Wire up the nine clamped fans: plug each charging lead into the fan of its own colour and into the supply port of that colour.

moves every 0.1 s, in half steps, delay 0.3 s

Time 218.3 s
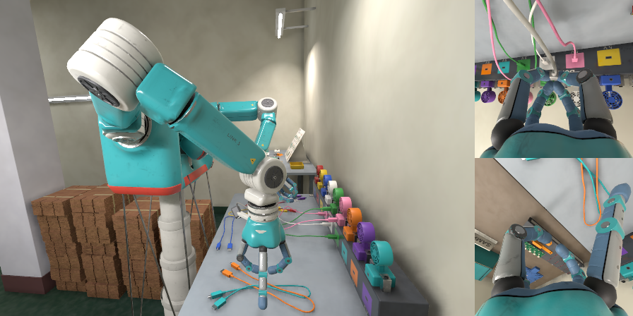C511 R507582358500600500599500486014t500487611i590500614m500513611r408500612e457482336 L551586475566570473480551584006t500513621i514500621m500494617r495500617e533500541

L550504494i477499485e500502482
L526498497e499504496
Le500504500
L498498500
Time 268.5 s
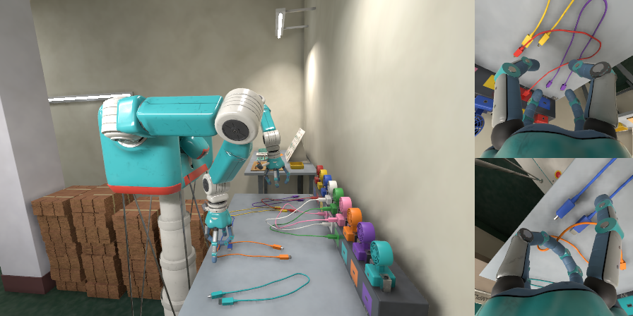C511 R478608427500600500599500484000t500497609i575500622m500504609r425500622e498505380 L541585522513599508404511524060t500537623i536500623m500463624r464500623e522493579

Rt500478503m500523503r487500491
Ri510500492
Rt500493501m500510502r495500496
Rt500499500i503500497r495500496
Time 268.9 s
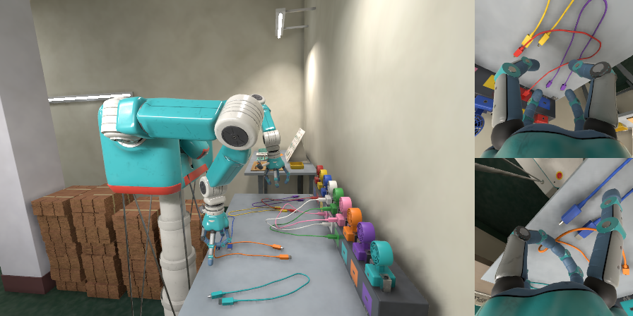C511 R476609427500600500599500484002t500491608i587500616m500506606r414500617e498505380 L541585522513599508403511524060t500537623i536500623m500463624r464500623e522493578

hold
Rt500501500i501500499
Rr497500497
Rr497500497
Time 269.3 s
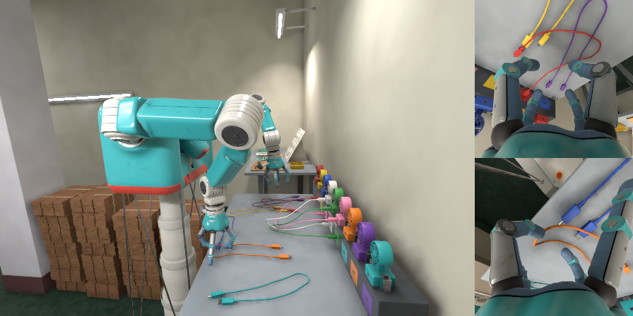C511 R477609427500600500599500484037t500475611i595500609m500525611r409500613e498505380 L541585522513599508404511524060t500537623i536500623m500463624r464500623e522493578

R500496500e503492506
R506484501
R516468502
R533448494
R550434481
